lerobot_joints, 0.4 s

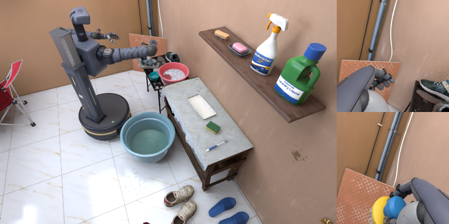R joints 94 51 -120 89 101 6 14, 672 -190 718, 33 49 -81, 84 24 49, 22, tips 15 29 124, 24 65 125, 7 66 124, -10 43 56, -22 42 51. L joints 70 68 -92 107 0 -2 139, 574 184 735, 18 -84 -51, -98 -11 -17, 74, tips 15 -2 125, 22 -92 126, 4 -91 126, -12 -92 122, -28 -93 108. Torso joints 453. Base. Camera -870 -1315 1847, 56 33 -76, 50 -86 -1
{"right_j1.pos": 94.0, "right_j2.pos": 51.1, "right_j3.pos": -119.9, "right_j4.pos": 88.5, "right_j5.pos": 100.6, "right_j6.pos": 6.2, "right_j7.pos": 14.2, "right_grip.pos": 23, "right_thumb_x.pos": 14.9, "right_thumb_y.pos": 29.2, "right_thumb_z.pos": 123.6, "right_index_x.pos": 23.8, "right_index_y.pos": 65.4, "right_index_z.pos": 124.6, "right_middle_x.pos": 6.6, "right_middle_y.pos": 66.5, "right_middle_z.pos": 124.3, "right_ring_x.pos": -10.1, "right_ring_y.pos": 43.1, "right_ring_z.pos": 56.0, "right_little_x.pos": -22.0, "right_little_y.pos": 42.0, "right_little_z.pos": 51.0, "left_j1.pos": 69.7, "left_j2.pos": 67.9, "left_j3.pos": -92.0, "left_j4.pos": 107.1, "left_j5.pos": 0.0, "left_j6.pos": -2.2, "left_j7.pos": 139.0, "left_grip.pos": 77, "left_thumb_x.pos": 15.1, "left_thumb_y.pos": -2.2, "left_thumb_z.pos": 124.7, "left_index_x.pos": 21.6, "left_index_y.pos": -91.6, "left_index_z.pos": 125.5, "left_middle_x.pos": 4.2, "left_middle_y.pos": -91.5, "left_middle_z.pos": 125.5, "left_ring_x.pos": -12.1, "left_ring_y.pos": -91.9, "left_ring_z.pos": 121.7, "left_little_x.pos": -28.1, "left_little_y.pos": -92.7, "left_little_z.pos": 108.0, "t1.pos": 452.7, "forward.pos": 0.0, "left.pos": 0.0, "turn_left.pos": 0.0}

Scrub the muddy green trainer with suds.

{"right_j1.pos": 93.9, "right_j2.pos": 51.0, "right_j3.pos": -120.0, "right_j4.pos": 88.5, "right_j5.pos": 100.7, "right_j6.pos": 6.3, "right_j7.pos": 14.1, "right_grip.pos": 7, "right_thumb_x.pos": 18.2, "right_thumb_y.pos": 54.2, "right_thumb_z.pos": 114.5, "right_index_x.pos": 21.3, "right_index_y.pos": 52.2, "right_index_z.pos": 120.5, "right_middle_x.pos": 5.9, "right_middle_y.pos": 54.5, "right_middle_z.pos": 119.3, "right_ring_x.pos": -10.1, "right_ring_y.pos": 42.8, "right_ring_z.pos": 55.8, "right_little_x.pos": -21.4, "right_little_y.pos": 41.6, "right_little_z.pos": 50.9, "left_j1.pos": 69.6, "left_j2.pos": 67.9, "left_j3.pos": -91.9, "left_j4.pos": 107.1, "left_j5.pos": -0.1, "left_j6.pos": -2.1, "left_j7.pos": 139.0, "left_grip.pos": 78, "left_thumb_x.pos": 15.2, "left_thumb_y.pos": -2.3, "left_thumb_z.pos": 124.8, "left_index_x.pos": 21.5, "left_index_y.pos": -92.4, "left_index_z.pos": 125.5, "left_middle_x.pos": 4.2, "left_middle_y.pos": -91.3, "left_middle_z.pos": 125.5, "left_ring_x.pos": -12.1, "left_ring_y.pos": -91.9, "left_ring_z.pos": 121.7, "left_little_x.pos": -28.1, "left_little_y.pos": -92.8, "left_little_z.pos": 107.9, "t1.pos": 452.7, "forward.pos": -0.1, "left.pos": 0.0, "turn_left.pos": -0.2}
